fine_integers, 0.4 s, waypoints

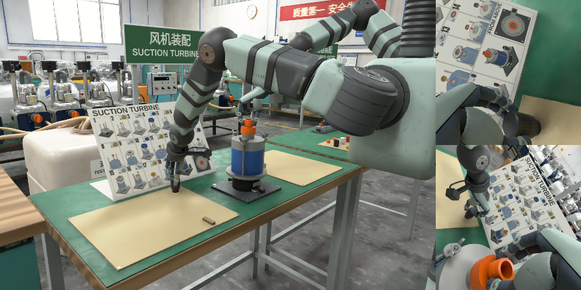R 498 8 226, 1 0 -100, 87 48 1, 22, tips 13 20 105, 21 54 106, 5 55 106, -8 37 47. L 629 205 39, 7 12 -99, -87 49 0, 30, tips 13 -18 105, 20 -60 105, 5 -60 105, -8 -34 55. Base. Camera -165 769 416, 70 -67 -26, -69 -73 1
49784,778,22581,15910,27001,66,2169,1303,2035,10452,2106,5437,10568,512,5491,10613,-839,3657,4677,62896,20455,3876,-15302,26055,1029,2983,1271,-1796,10459,2020,-6039,10545,500,-6039,10527,-834,-3391,5514,0,0,0

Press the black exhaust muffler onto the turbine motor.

49710,728,23042,15904,27005,88,2631,1295,1701,10469,2108,5857,10577,510,5919,10581,-838,3665,4679,62871,20447,3896,-15297,26049,1042,1099,1314,-2364,10371,2024,-5629,10551,549,-5668,10526,-836,-3401,5471,-18,-2,1
